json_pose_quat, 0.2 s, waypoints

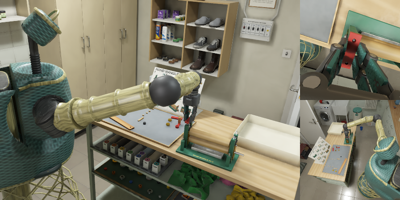R 776 -274 195, 0 -1 -100, 50 -86 0, 21. Base. Camera -106 -1324 908, 46 78 -41, 87 -49 4
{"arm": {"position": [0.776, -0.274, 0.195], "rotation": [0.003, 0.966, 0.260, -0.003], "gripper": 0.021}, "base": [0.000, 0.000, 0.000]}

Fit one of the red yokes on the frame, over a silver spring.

{"arm": {"position": [0.776, -0.274, 0.193], "gripper": 0.012}}
